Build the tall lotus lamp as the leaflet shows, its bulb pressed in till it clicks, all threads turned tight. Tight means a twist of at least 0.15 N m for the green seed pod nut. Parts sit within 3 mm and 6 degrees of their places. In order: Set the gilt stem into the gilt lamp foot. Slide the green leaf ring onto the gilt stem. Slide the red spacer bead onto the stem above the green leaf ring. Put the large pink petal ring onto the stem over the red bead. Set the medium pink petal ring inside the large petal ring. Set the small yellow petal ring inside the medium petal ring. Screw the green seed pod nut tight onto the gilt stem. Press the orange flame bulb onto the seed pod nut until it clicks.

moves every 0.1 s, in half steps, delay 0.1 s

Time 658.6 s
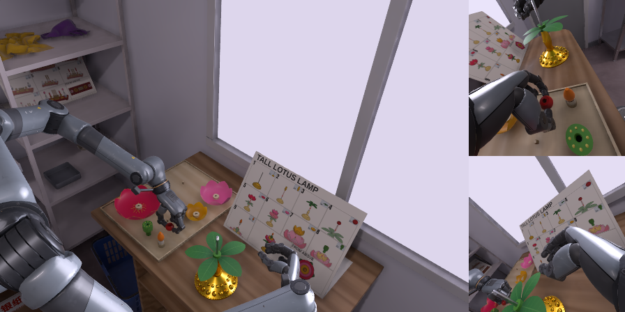C537 R532712421430524567569500572012t517532623i525561624m506561624r487540567e466689342 L456747471489597479408498540013t517475608i526436609m506456566r487459558e361663508

hold
hold
hold
L506474494
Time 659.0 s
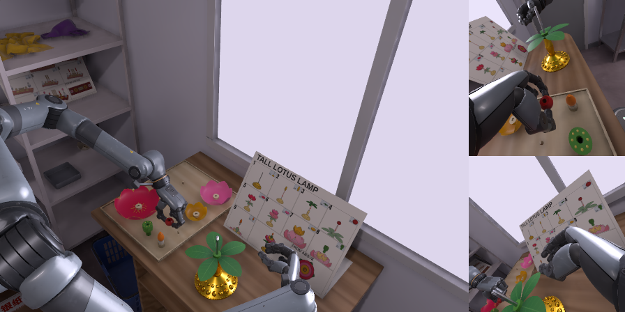C537 R532712421430524567569500572012t517532623i525561624m506561624r487540567e466689342 L456743471488597479408498540013t517475608i526436609m506456566r487458559e360660509

L513446489
L523428475500492500500
L534424462500482502500
L547424450500474502500
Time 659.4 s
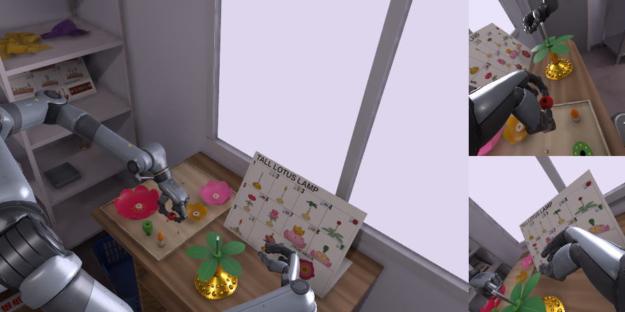C537 R532712421430524567569500572012t517532623i525561624m506561624r487540567e466689342 L460731467489597478407498536013t517475608i526436609m506456566r487458559e361656510

L553428445498468502500t501498499
L557436441498466502500t501497499i499505498
L557442439498464502500t501496498i499506497m500499499r500500499
L561446435498464502500m500499498e563508473
